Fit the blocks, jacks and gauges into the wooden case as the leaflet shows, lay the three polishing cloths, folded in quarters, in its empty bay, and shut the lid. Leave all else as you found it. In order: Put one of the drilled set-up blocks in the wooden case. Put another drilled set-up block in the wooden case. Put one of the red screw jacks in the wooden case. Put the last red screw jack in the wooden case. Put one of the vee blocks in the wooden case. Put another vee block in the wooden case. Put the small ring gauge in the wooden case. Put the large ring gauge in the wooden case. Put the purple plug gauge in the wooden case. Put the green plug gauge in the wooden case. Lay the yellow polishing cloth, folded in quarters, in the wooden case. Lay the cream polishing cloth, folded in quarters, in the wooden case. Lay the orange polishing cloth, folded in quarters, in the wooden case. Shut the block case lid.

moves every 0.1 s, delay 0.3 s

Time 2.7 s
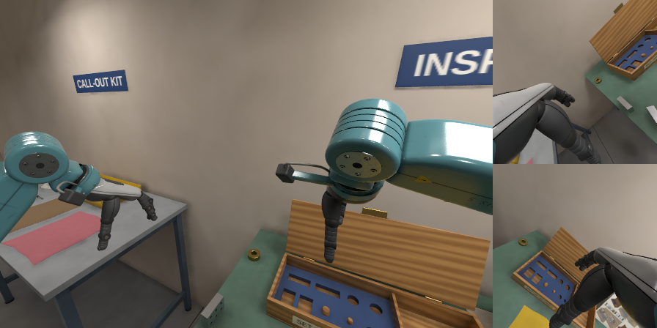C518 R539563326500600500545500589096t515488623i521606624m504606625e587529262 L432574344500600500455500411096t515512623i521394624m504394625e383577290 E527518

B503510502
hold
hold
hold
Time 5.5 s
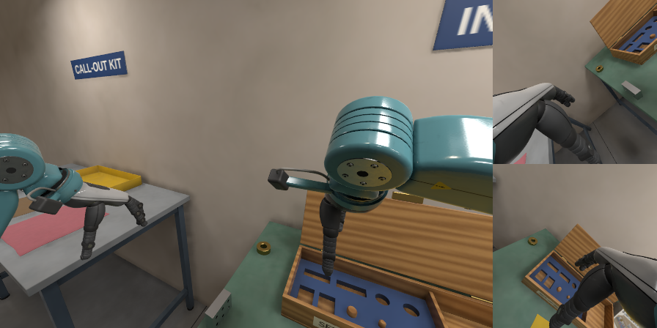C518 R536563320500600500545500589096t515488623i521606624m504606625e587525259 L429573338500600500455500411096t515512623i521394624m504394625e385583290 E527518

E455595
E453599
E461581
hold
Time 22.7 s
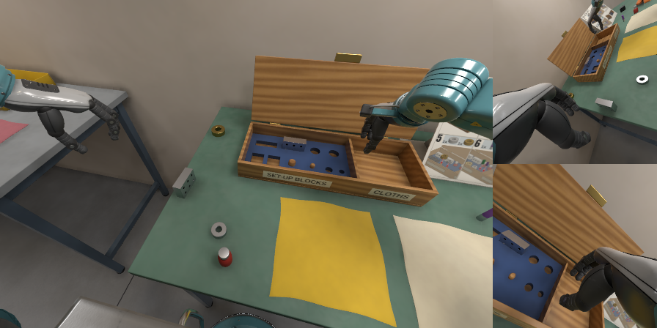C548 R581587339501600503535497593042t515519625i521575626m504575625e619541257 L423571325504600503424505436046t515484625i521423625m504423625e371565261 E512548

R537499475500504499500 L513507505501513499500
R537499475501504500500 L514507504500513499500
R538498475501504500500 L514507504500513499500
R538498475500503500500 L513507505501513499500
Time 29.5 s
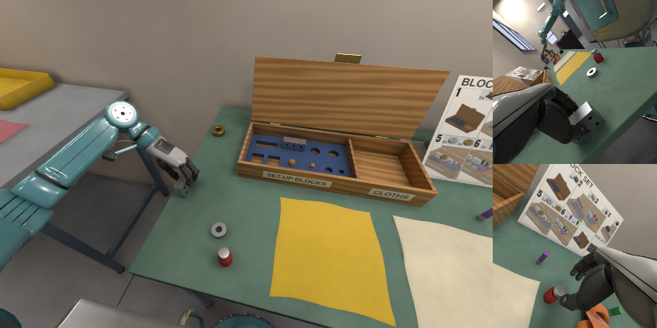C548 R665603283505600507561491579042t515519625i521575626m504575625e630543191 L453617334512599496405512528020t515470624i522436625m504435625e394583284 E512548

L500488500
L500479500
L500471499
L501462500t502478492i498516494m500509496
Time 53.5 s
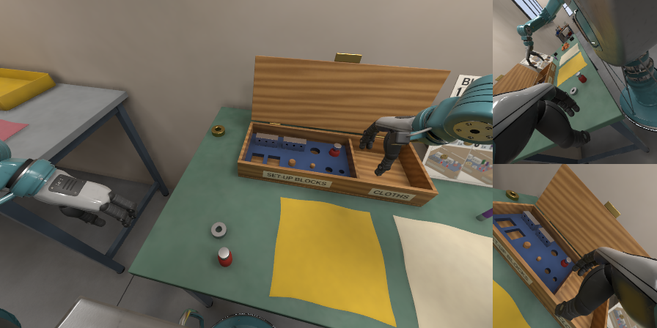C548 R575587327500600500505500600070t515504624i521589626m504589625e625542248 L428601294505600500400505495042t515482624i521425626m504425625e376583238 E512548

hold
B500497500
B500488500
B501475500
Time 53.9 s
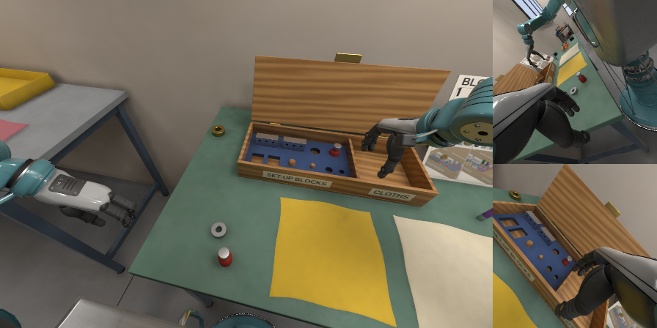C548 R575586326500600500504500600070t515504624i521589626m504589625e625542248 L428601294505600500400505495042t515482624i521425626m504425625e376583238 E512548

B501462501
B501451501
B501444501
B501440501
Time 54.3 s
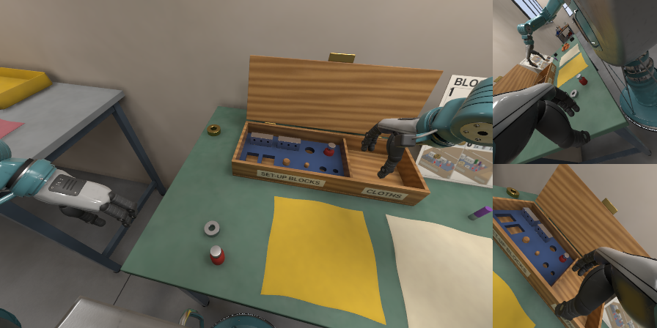C548 R575586326500600499504500600070t515504624i521589626m504589625e625542248 L428601294505600500400505495042t515482624i521425626m504425625e376583237 E512548

B502439501
B502441500
B501446500
B501454501
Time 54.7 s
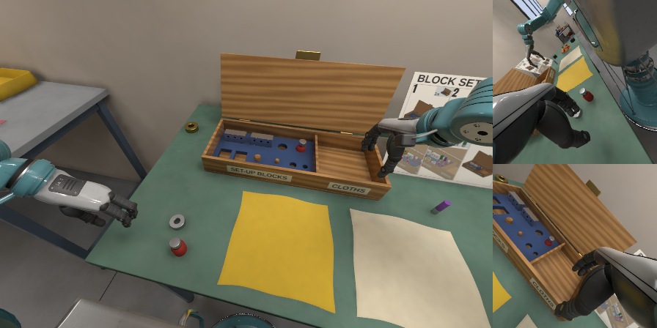C548 R575586326500600500504500600070t515504624i521589626m504589625e625542248 L428601294505600500400505495042t515482624i521425626m504425625e376583238 E512548

B501464501
B500476500
B500490500
hold
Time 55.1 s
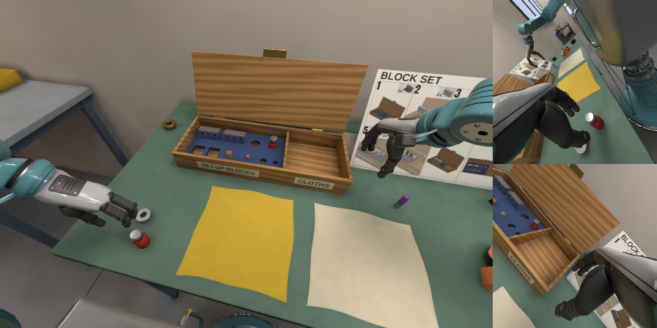C548 R575587326500600500504500600070t515504624i521589626m504589625e624542248 L428600294505600500400505495042t515482624i521425626m504425625e375583238 E512548

hold
hold
hold
hold
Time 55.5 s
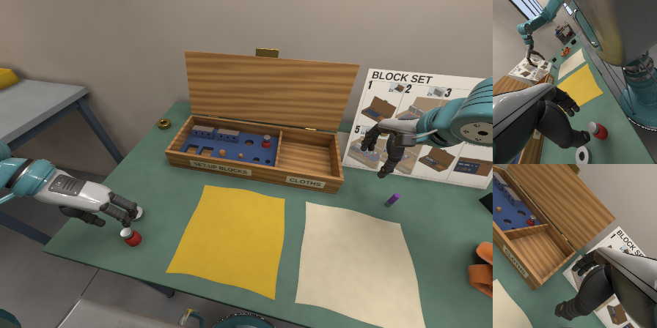C548 R575586326500600500504500600070t515504624i521589626m504589625e625542248 L428601294505600500400505495042t515482624i521425626m504425625e376583237 E512548

hold
L500503500
L501506499
L502510498
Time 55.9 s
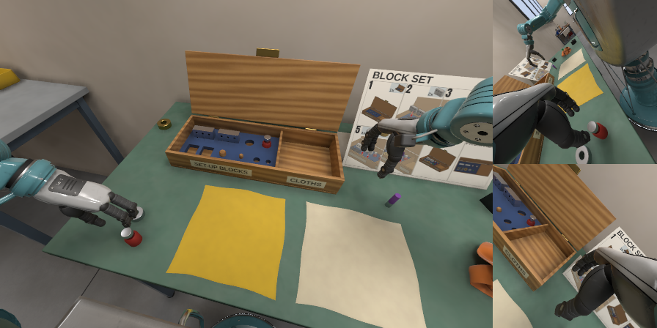C548 R575586326500600500504500600070t515504624i521589626m504589625e625542248 L428601294505600500400505495042t515482624i521425626m504425625e376583238 E512548

L502513498500501500500
L502518497
L502521498
L501519499
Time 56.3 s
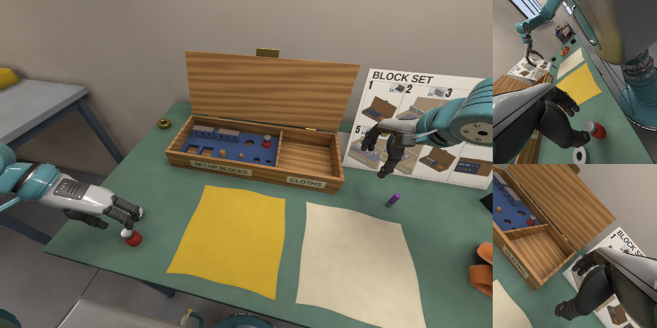C548 R575586326500600500504500600070t515504624i521589626m504589625e625542248 L429604293505600500400505495042t515482624i521425626m504425625e377585236 E512548

L500514500501500500500
L500510500
L501506499
hold
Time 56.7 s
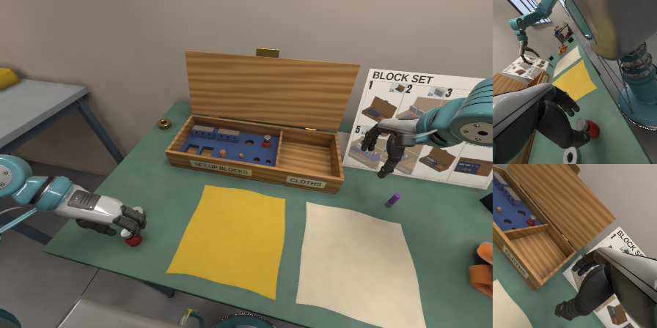C548 R575586326500600500504500600070t515504624i521589626m504589625e625542248 L429612293505600500400505496042t515482624i521425626m504425625e379587233 E512548

hold
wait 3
L499501501
hold
hold
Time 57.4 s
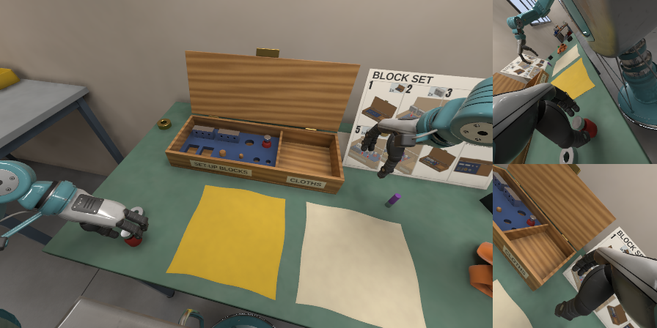C548 R575586326500600500504500600070t515504624i521589626m504589625e625542248 L429614293505600500400505496042t515482624i521425626m504425625e379588232 E512548

hold
Lt501493500i500507500m500506500
Lt501487500i500512500m500511500
Lt500487500i500513500m500512500
Lt500493500i500507500m500505500
Lt500501500i500504500m500505500
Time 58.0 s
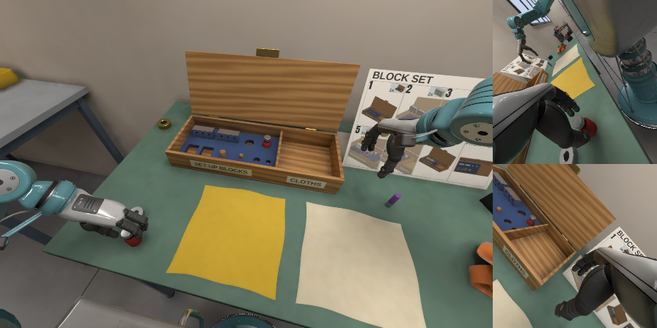C548 R575586326500600500504500600070t515504624i521589626m504589625e625542248 L429614293505600500400505496036t515479624i521428626m504428625e379588232 E512548

Lt501493498i500506498m500502499
Lt501484495i499511496m500505498
Lt502476492i499515494m500506497
Lt502478492
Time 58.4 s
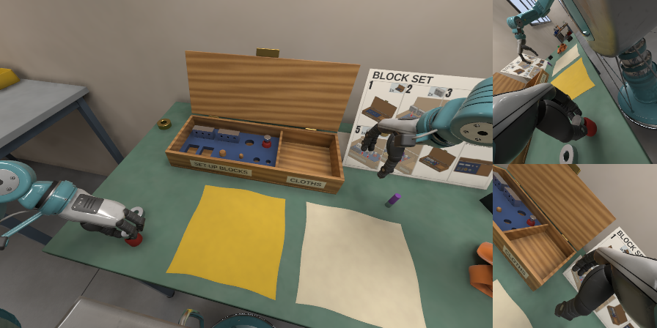C548 R575586326500600500504500600070t515504624i521589626m504589625e625542248 L429614293505600500400505496020t515472625i521437626m504437626e379588232 E512548

Lt502478492i499515495m500507497
Lm500508497
hold
hold
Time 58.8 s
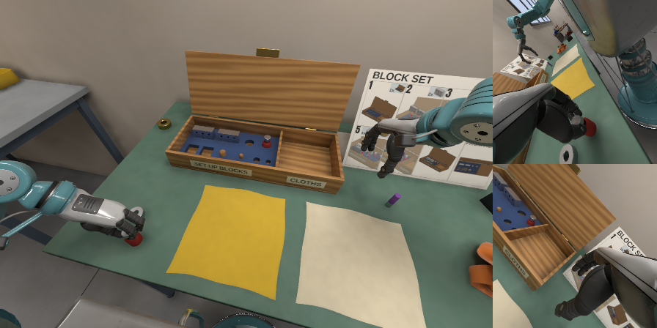C548 R575586326500600500504500600070t515504624i521589626m504589625e625542248 L429614293505600500400505496016t515469624i521439625m504437625e379588232 E512548

Lt502480493m501507497
Lt502481494i499513495
Lt502482494m501506497
Lt502483495i499512496m500506498
hold
Lt502483495m500505498
Lt502484495i500511496
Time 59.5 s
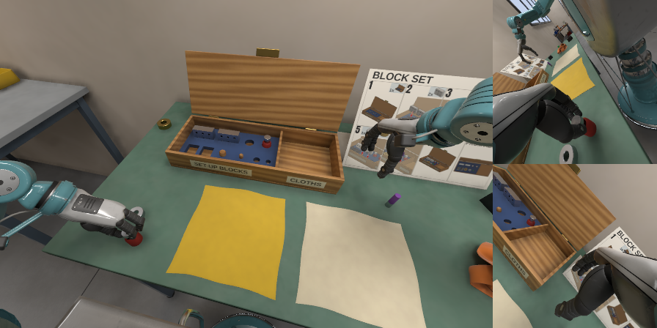C548 R575586326500600500504500600070t515504624i521589626m504589625e625542248 L429614293505600500400505496016t515469624i521439625m504438625e379588232 E512548

Lt502485495
L500497500t501486495i499510496
L500492500
L500485500t502484495i499510497
L500478499t502480494i499513496m501506498
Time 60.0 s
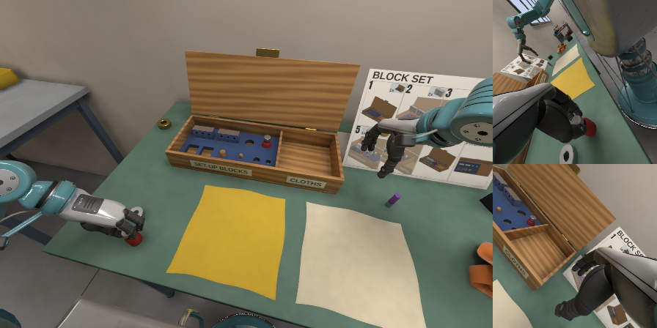C548 R575586326500600500504500600070t515504624i521589626m504589625e625542248 L429614293505600500400505496016t515469624i522440625m504438625e379587232 E512548

L500469500t503478492i499514495m501507497
L501462502
L506461507500498500500t502480493
L513466515500494500500t502481494i500513495m500507497
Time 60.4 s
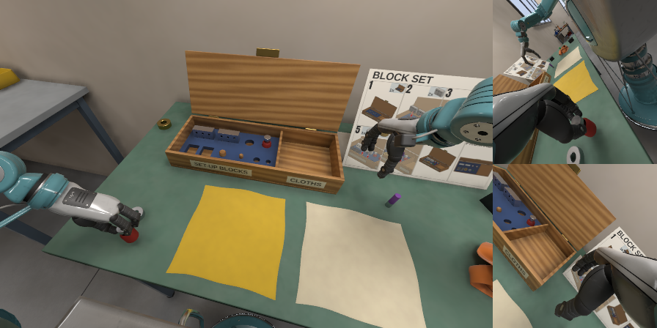C548 R575586326500600500504500600070t515504624i521589626m504589625e625542248 L429605293505600501400505495016t515469624i521440626m504437625e377585235 E512548

L519476522500491499500t502482494
L524487528500489499500t502483495i499511496m500506498
L526494531500488500500t502484495
L528497533500488500500
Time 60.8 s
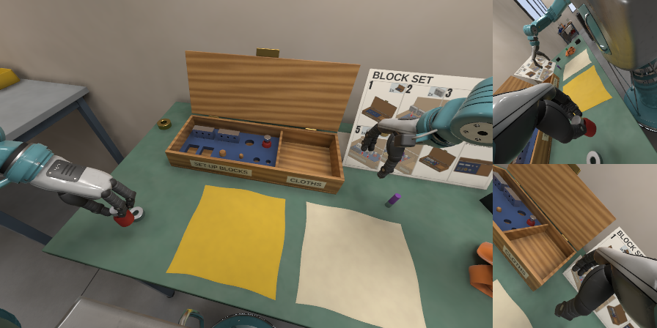C548 R575586326500600500504500600070t515504624i521589626m504589625e625542248 L434591298505600501401505488015t515469624i522440625m504438625e372577246 E512548

L525499529500489499500t502484495i499510497m501505498
L518499522501491499500t502485495i500509497
L514499516501493499500e500475515
L512499515501494499500
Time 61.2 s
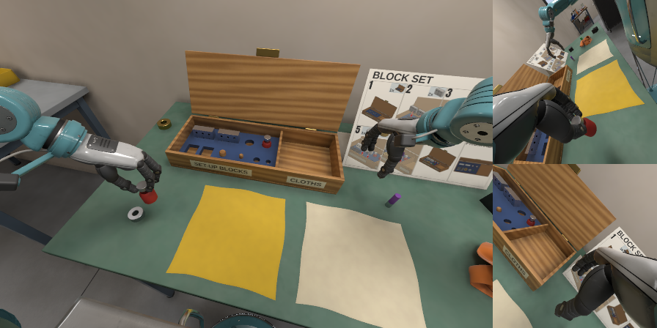C548 R575586326500600500504500600070t515504624i521589626m504589625e625541248 L445589311504600500404504472016t515469624i521440625m504438625e369559259 E512548

L513499517501493499500
L519500523501491499500t502484495i499510496
L525499529500489500500i499511496
L528498532500488500500t502483495
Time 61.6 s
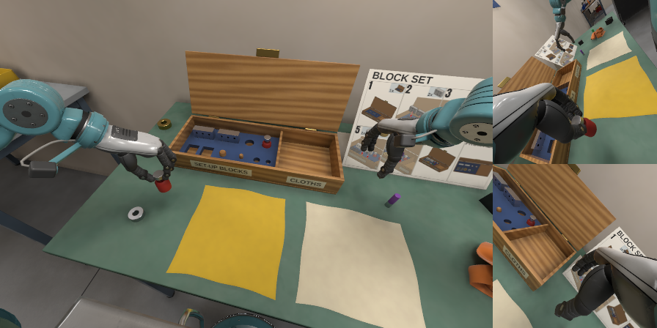C548 R575587326500600500504500600070t515504624i521589626m504589625e625542248 L450589318505600501408505462016t515469624i522440625m504438625e371557267 E512548

L528497533501488500500m500506497
L528497532501488500500
L528497531501487500500
L527498532501487500500
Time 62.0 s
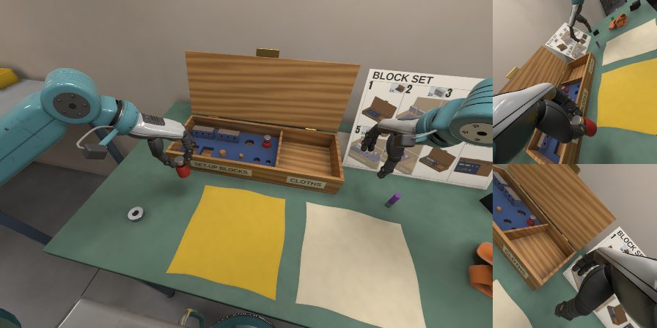C548 R575587326500600500504500600070t515504624i521589626m504589625e625542248 L461589331505600502415505447016t515469624i522440625m504438625e384571282 E512548

L527498532501487500500
L527498532501487500500
L527498532501488500500
L526498532501488500500
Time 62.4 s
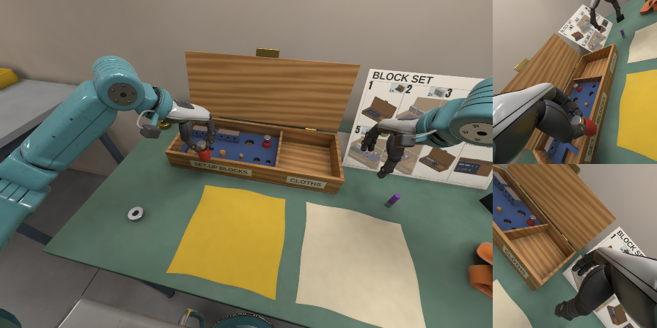C548 R575587326500600500504500600070t515504624i521589626m504589625e625542248 L473588345504600503426505432015t515469624i522440625m504438625e399575294 E512548

L526498532501487500500
L527498532501487500500
L527498532500488500500
L526499532501488500500
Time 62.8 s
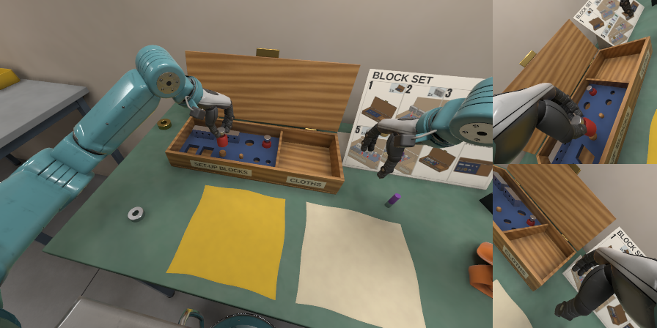C548 R575587326500600500504500600070t515504624i521589626m504589625e625542248 L485588358503600503440505420015t515469624i522440625m504438625e414574303 E512548

L526501531501487500500
L525507530501488500500
L521515526501490499500
L512528516501494499500
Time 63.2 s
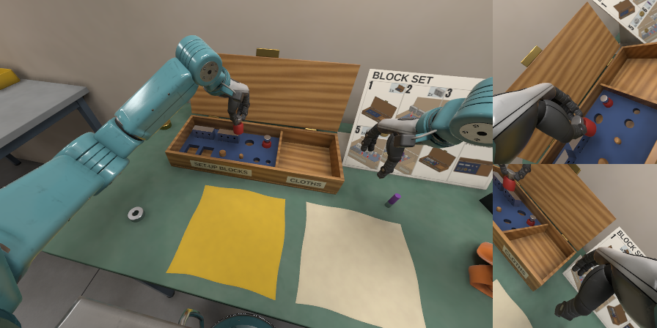C548 R575587326500600500504500600070t515504624i521589626m504589625e625542248 L496587372502600504456504410015t515469624i522440625m504438625e431570309 E512548

L504536507
L500536502500499500500
L499528500
L500518500
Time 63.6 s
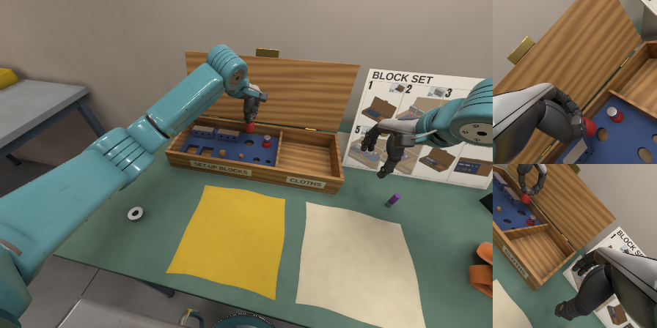C548 R575587326500600500504500600070t515504624i521589626m504589625e625542248 L503597379502600504464505407015t515469624i522440625m504438625e440572309 E512548

L499511499
hold
hold
hold
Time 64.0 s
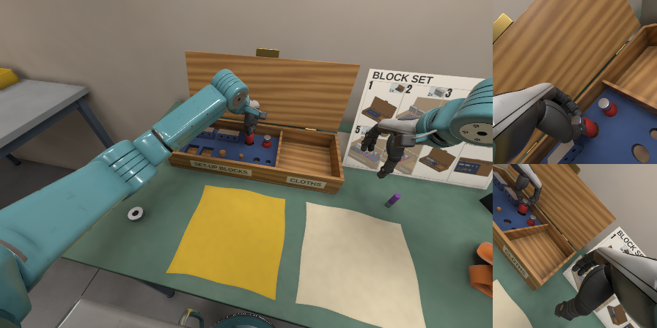C548 R575587326500600500504500600070t515504624i521589626m504589625e625542248 L503606379502600504465504406015t515469624i522440625m504438625e440576307 E512548

hold
L500500501
L500501501
L500502501
L500503501
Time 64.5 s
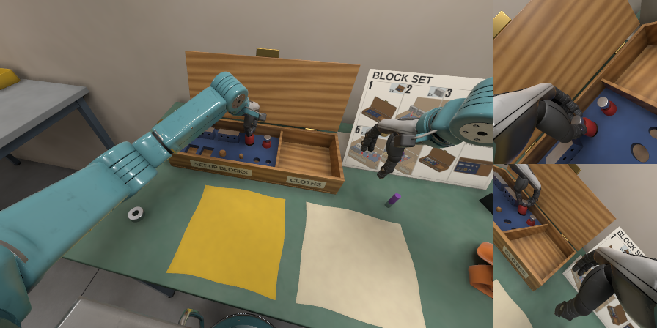C548 R575587326500600500504500600070t515504624i521589626m504589625e625542248 L502607379502600504465505406015t515469624i522440625m504438625e440576307 E512548

L500504501
L500504500
L501504500
L501504500
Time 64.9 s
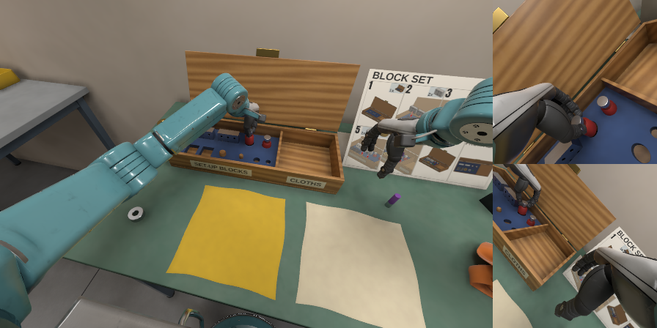C548 R575587326500600500504500600070t515504624i521589626m504589625e625542248 L502608380502600504465504406015t515469624i522440625m504438625e440576307 E512548

L500505500
L500505500
L500504500
L500504500
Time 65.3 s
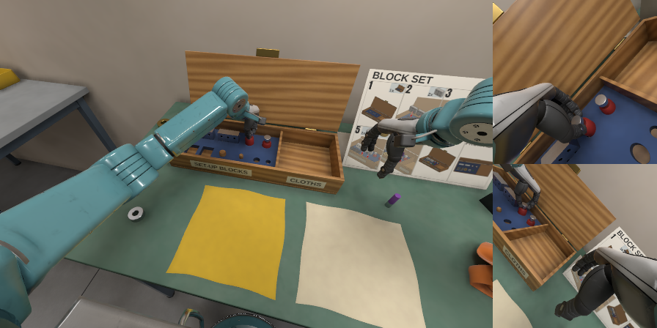C548 R575587326500600500504500600070t515504624i521589626m504589625e625542248 L503610380502600504465505406015t515469624i522440625m504438625e440577307 E512548

L500503500
L500502500
hold
hold
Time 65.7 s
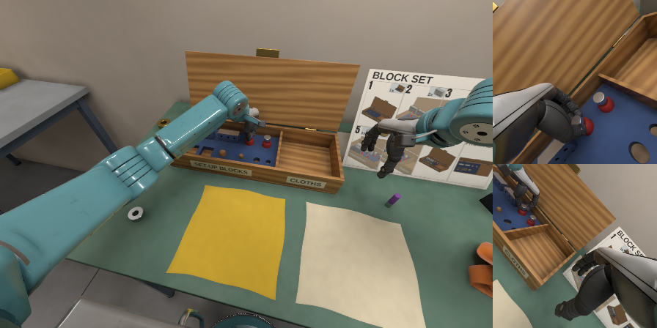C548 R575587326500600500504500600070t515504624i521589626m504589625e625542248 L503612380502600504465505406015t515469624i522440625m504438625e440578306 E512548

L500502499t502488496i499508497m501504498
Lt500496499i500502499m500501499
Lt500501500i500499500m500499500
Lt500501500i500499500m500499500
Lt500502500i500498500m500498500
Lt500503500i500498500m500498500
Lt500506500i500492500m500494500
Lt500504500i499493500
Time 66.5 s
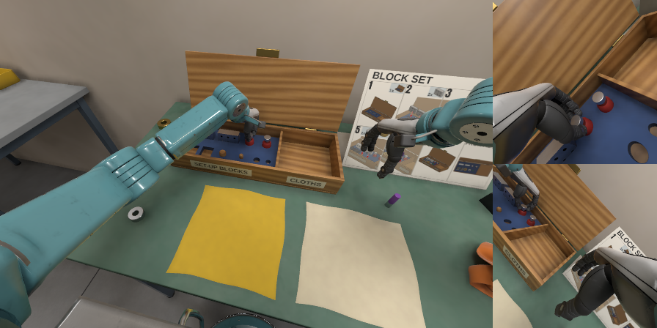C548 R575587326500600500504500600070t515504624i521589626m504589625e625542248 L503613380502600504465505406020t515471624i522438625m504435625e440578306 E512548

Lm500497500
hold
hold
hold
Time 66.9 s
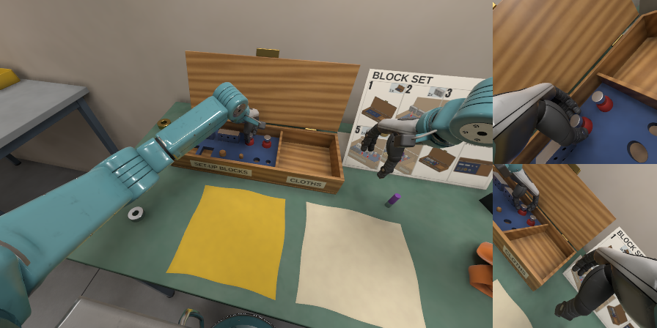C548 R575587326500600500504500600070t515504624i521589626m504589625e625542248 L503613380502600504465505406031t515476624i521430625m504430625e440578306 E512548

L499499499
L499497499
L500494500
L501489500
L501484500
L500480500
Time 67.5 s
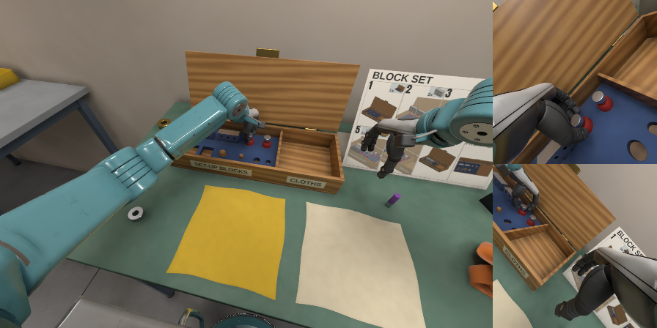C548 R575587326500600500504500600070t515504624i521589626m504589625e625542248 L502612379502600504465505406031t515476624i521430625m504430625e440578306 E512548

L499479500e497490506
L499488500e497493504
hold
L500500500
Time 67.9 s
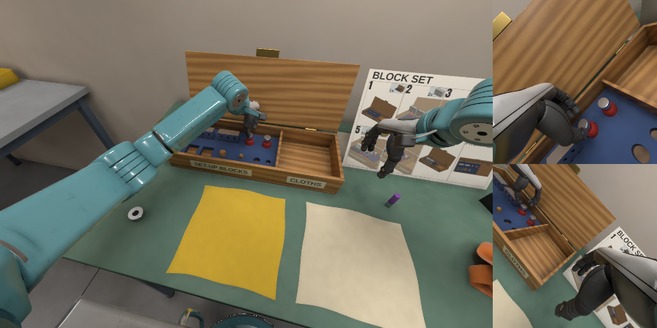C548 R575586326500600500504500600070t515504624i521589626m504589625e625542248 L503604379502600504465505406031t515476624i521430625m504430625e439575308 E512548

hold
L500499499t500504500i500497500m500497500
L500495497t500510500i500491500m500491500
L499490494t501515500i500486500m500486500
L498483490t501515500i500485500m500485500
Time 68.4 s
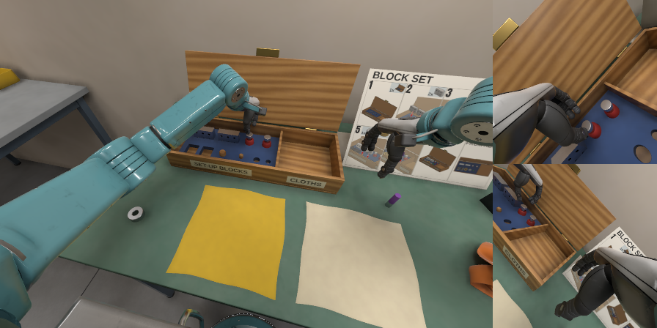C548 R575586326500600500504500600070t515504624i521589626m504589625e625541248 L503602379502600504465505406032t515476624i521429625m504430625e439574308 E512548

L498478485
L499478475500502500500
L502481466500504500500i500499500
L505489460499506500500
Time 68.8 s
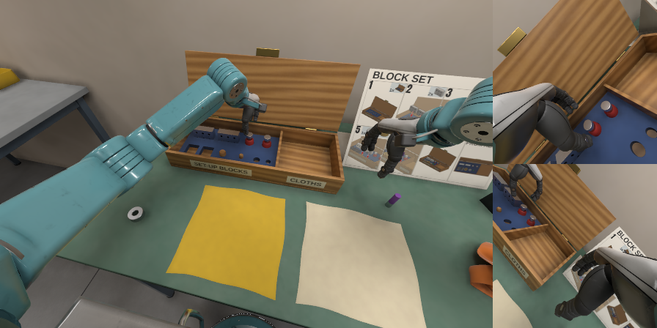C548 R575586326500600500504500600070t515504624i521589626m504589625e625541248 L502596375502600505465505406064t515492624i521413626m504413625e437573309 E512548

L508496458498507501500
L509500458498507501500
L510502457499508501500
L509502457499508501500e496507496
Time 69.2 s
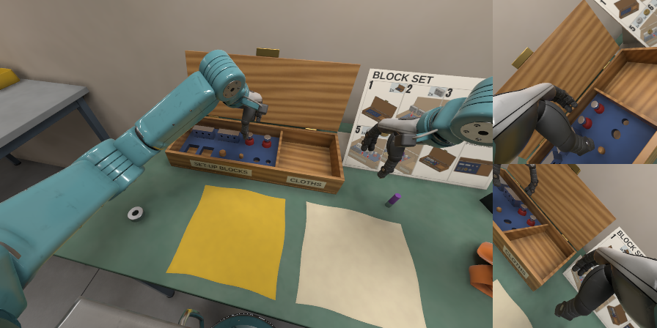C548 R575586326500600500504500600070t515504624i521589626m504589625e625541248 L504590359502600504458505409068t515494624i521412625m504412625e433576307 E512548

L509502457498508501500e498506496
L509502458498507500500e501506496
L510502457499507500500
L510502457499508501500
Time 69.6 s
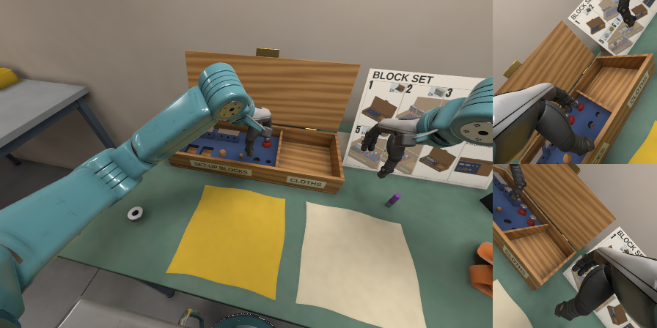C548 R575586326500600500504500600070t515504624i521589626m504589625e625541248 L507591341501600503448503415068t515494624i521412625m504412625e431579305 E512548

L510501458498508501500
L510501458498507501500
L509502458499507501500
L509501458499508500500e508496503
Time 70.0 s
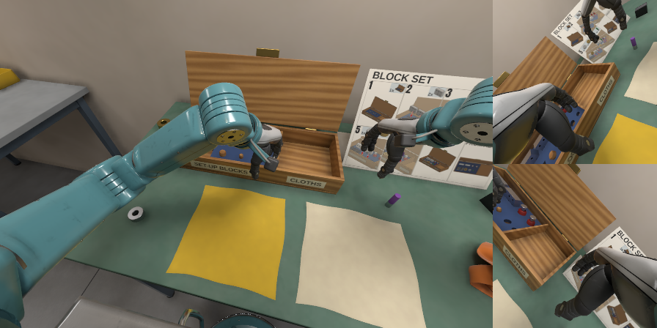C548 R575587326500600500504500600070t515504624i521589626m504589625e625542248 L511592323501600502439502421068t515494624i521412625m504412625e434582303 E512548

L509501459499507500500e506487508
L507501466499506501500e506485509
L506501473499505501500e507487507
L504501482499503500500e505489506
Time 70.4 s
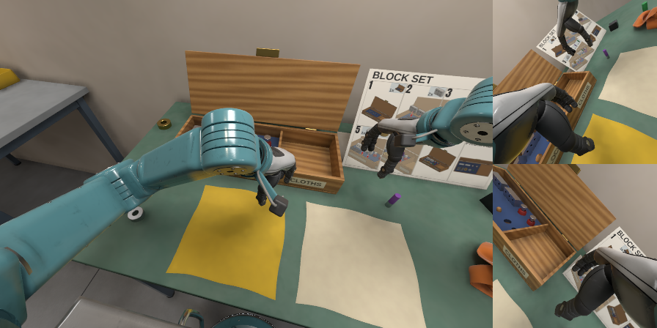C548 R575586326500600500504500600070t515504624i521589626m504589625e625541248 L515592305501600501431501428068t515494624i521412625m504412625e437581304 E512548

L503500489499502500500e502492504
Le501496502
hold
hold
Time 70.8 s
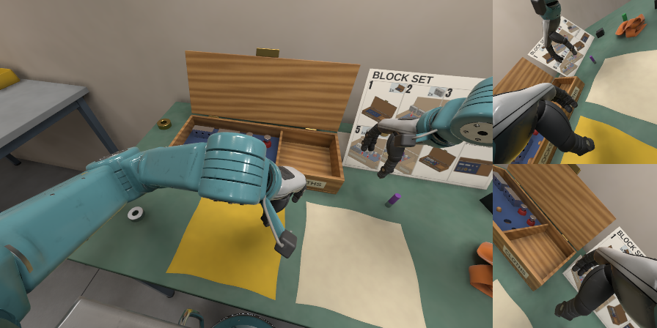C548 R575586326500600500504500600070t515504624i521589626m504589625e625542248 L517593296500600500427500431068t515494624i521412625m504412625e439577307 E512548

hold
L500500500
B499496500
B498490500
